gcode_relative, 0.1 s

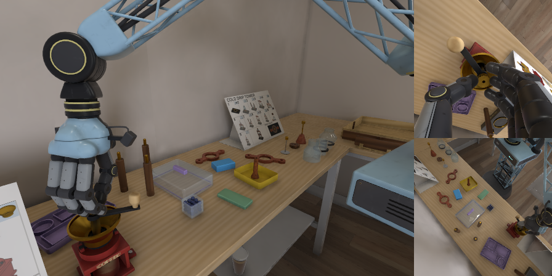R 459 676 192, -9 9 -99, -69 71 12, 22, tips 0 -21 175, 30 14 176, 0 23 178, -30 14 176. Camera 0 687 467, 79 -51 -34, -54 -84 -1

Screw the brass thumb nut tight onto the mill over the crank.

G91 G1 X-1.7 Y0.8 Z0.1 A0.0 B0.0 C-9.5 S6.6
